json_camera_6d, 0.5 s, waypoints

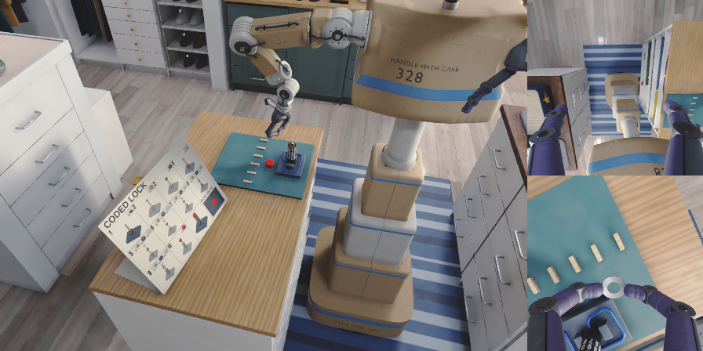R 50 -173 1550, -17 60 79, 69 -50 53, 24, tips 0 -22 130, 0 18 131. L 493 -130 760, 0 72 70, -97 -15 16, 126, tips 0 75 146, 0 -74 147. Base. Camera 1062, -1 -71 -70
{"right": {"position": [0.050, -0.173, 1.550], "rotation": [-0.708, -0.628, 0.324, 0.686, -0.501, 0.527], "gripper": 0.024, "thumb": [0.000, -0.022, 0.130], "index": [0.000, 0.018, 0.131]}, "left": {"position": [0.493, -0.130, 0.760], "rotation": [-0.222, 0.679, -0.700, -0.975, -0.152, 0.162], "gripper": 0.126, "thumb": [0.000, 0.075, 0.146], "index": [0.000, -0.074, 0.147]}, "base": [0.000, 0.000, 0.000]}

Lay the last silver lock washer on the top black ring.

{"right": {"position": [0.105, -0.139, 1.444], "rotation": [-0.725, -0.497, 0.477, 0.689, -0.514, 0.512], "gripper": 0.022, "thumb": [0.000, -0.021, 0.130], "index": [0.000, 0.017, 0.130]}, "left": {"position": [0.494, -0.130, 0.760], "rotation": [-0.222, 0.679, -0.700, -0.975, -0.152, 0.162], "gripper": 0.126, "thumb": [0.000, 0.075, 0.146], "index": [0.000, -0.074, 0.147]}, "base": [0.000, 0.000, 0.000]}
